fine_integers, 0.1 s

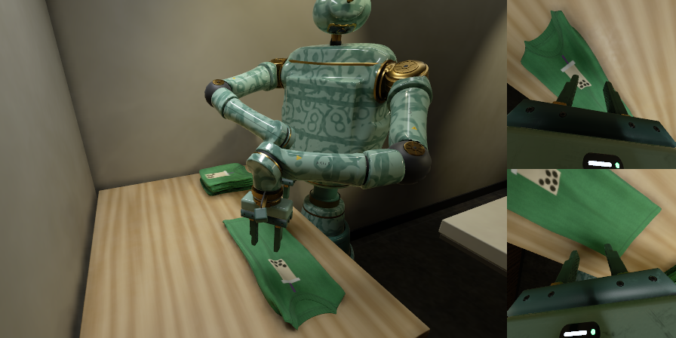R 352 46 128, 0 0 -100, 41 -91 0, 47. L 518 170 131, 0 0 -100, 41 -91 0, 47. Base. Camera 898 546 560, -61 -68 -40, -74 67 0
35201,4601,12841,30698,6496,66,4730,51849,16996,13099,30687,6519,13,4686,0,0,0

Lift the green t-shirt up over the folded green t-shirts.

34880,6768,11897,31123,4207,181,4730,51497,15428,12245,31037,4220,177,4686,-3,3,0
